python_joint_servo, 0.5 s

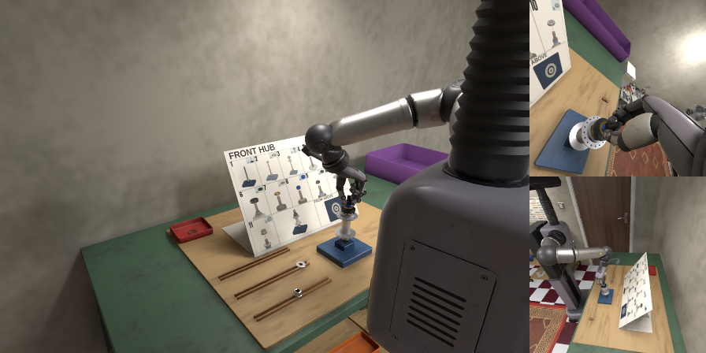R joints 131 64 36 110 -94 -104 155, 394 -358 170, 0 0 -100, -48 -88 0, 10, tips 14 27 104, 19 51 106, 5 48 105, -8 36 47. Torso joints 844. Base. Camera -14 341 549, 67 -65 -37, -70 -72 -1
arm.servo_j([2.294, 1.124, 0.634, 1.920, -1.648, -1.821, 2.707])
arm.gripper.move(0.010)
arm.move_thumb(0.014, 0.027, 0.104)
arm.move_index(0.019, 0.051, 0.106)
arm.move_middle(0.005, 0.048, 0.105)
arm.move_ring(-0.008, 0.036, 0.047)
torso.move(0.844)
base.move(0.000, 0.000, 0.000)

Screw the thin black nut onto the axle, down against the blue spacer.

arm.servo_j([2.385, 1.145, 0.550, 2.004, -1.744, -1.769, 2.563])
arm.gripper.move(0.011)
arm.move_thumb(0.013, 0.025, 0.104)
arm.move_index(0.019, 0.053, 0.106)
arm.move_middle(0.005, 0.049, 0.105)
